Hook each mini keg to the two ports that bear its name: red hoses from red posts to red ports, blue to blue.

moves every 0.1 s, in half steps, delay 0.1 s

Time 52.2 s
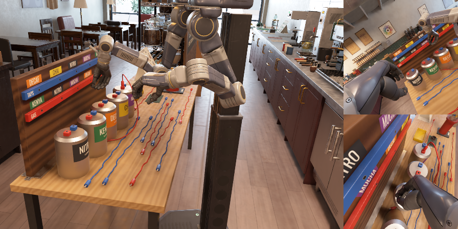C522 R406606610459585467515542590000t513541624i522551626m504553625r487552621l472554610e490591615 L479583499459588526583547469027t515474625i521433625m504432625r488432621l472430609e564586526

R576474501511476515500t500490500i500512500m500508500r500509500l500509500
R565496506514474517500t500497500i500504499m500502500r500503500l500504500
R557508511517472514500t500490500i499509499m500511500r500511500l501509500
R556514515519472510500t501492500i499507499m500509500r500509500l501509500
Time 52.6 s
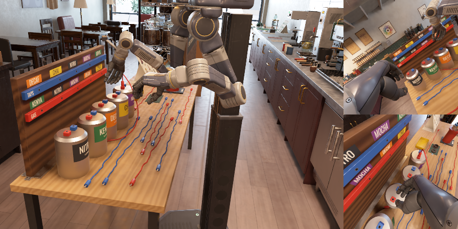C522 R423600610454583467495535594015t514532624i522563626m504560625r487561621l472563610e507595621 L479583499459588526582547469027t515474625i521433625m504432625r488432621l472430609e564586526

R560516515520472504500
R561518512522472498500t501498501i500502500
R559516513523474492500
R557516513523476488500
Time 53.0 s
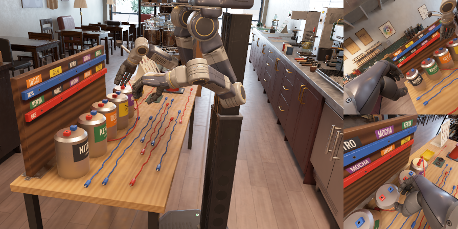C522 R435604613458586471473519594030t515524624i521569625m504569625r487570621l473571610e526595630 L479583499459588526582547469027t515474625i521433625m504432625r488432621l472430609e564587526

R553516509523478484500
R549516508524480480500
R541518504524480480500
R532522503522482480500
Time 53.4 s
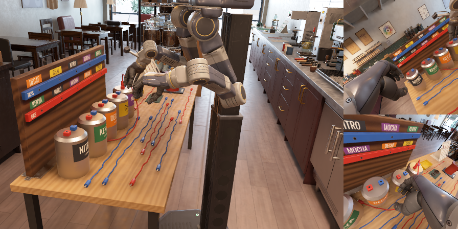C522 R448608616474595481458506591030t515525625i521569626m504569625r487570621l473571610e535592635 L479583499459588526582547469027t515474625i521433625m504432625r488432621l472430609e564587526

R522530500522482478500
R510540497524480478500
R495552494524480478500
R485560491522482478500
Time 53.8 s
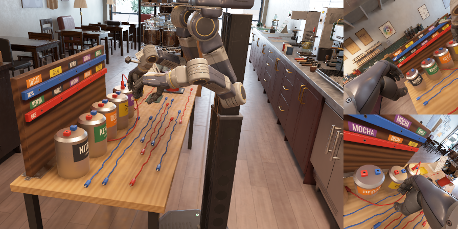C522 R453613616489599494447499585030t515525625i521569626m504569625r487570621l473571610e534592636 L479583499459588525582547469027t515474625i521433625m504432625r488432621l472430609e564587526

R481568492520482478500
R481572492518480478500
R481576492516480476500
R479580492514480475500
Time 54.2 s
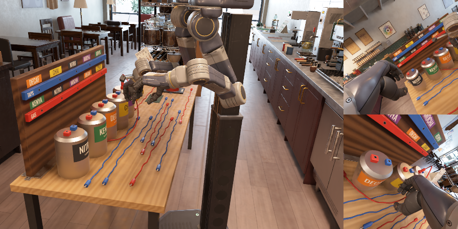C522 R450630615508599513433496574030t515525625i521569626m504569625r487570621l473571610e528594633 L479583499459588525583547469027t515474625i521433625m504432625r488432621l472430609e564586526

R482590496514478479500
R486598501515476485500
R499592510509482491500
R512578517504492498500
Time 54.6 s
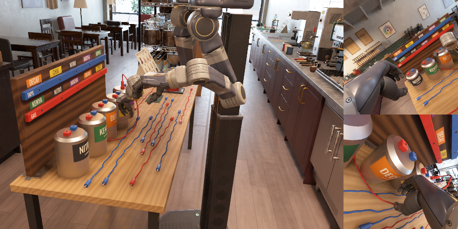C522 R447650614522594527421501561030t515525625i521569626m504569625r487570621l473571610e522595629 L479583499459588525583547469027t515474625i521433625m504432625r488432621l472430609e564586526

R516556517
R511534513
R505516508
R502504502
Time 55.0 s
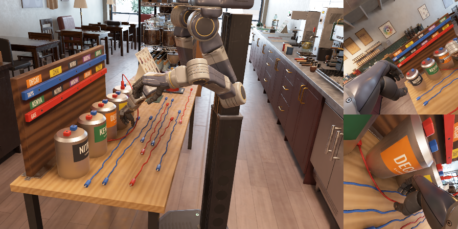C522 R449663618522593530419501558030t515525625i521569626m504569625r487570621l473572610e523595629 L479583499459588525582547469027t515474625i521433625m504432625r488432621l472430609e564586526

hold
hold
R505514506
R509528509
R509534511500500502500
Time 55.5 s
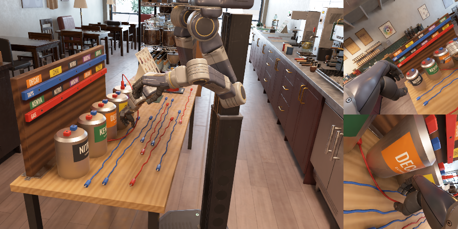C522 R449665618522593529419501558030t515525625i521569626m504569625r487570621l473572610e523595630 L479583499459588526583547469027t515474625i521433625m504432625r488432621l472430609e564587526

R509534511
R509532511
R509530511
R505518508
